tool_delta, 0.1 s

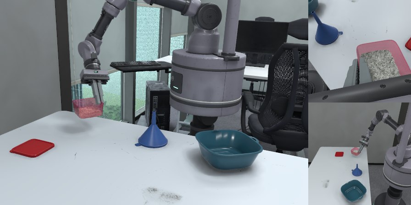R -208 355 1121, 28 73 -62, -85 -11 -51, 4. Camera 1213, 1 30 95, 100 -4 0

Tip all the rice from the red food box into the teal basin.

R547482479506502493496
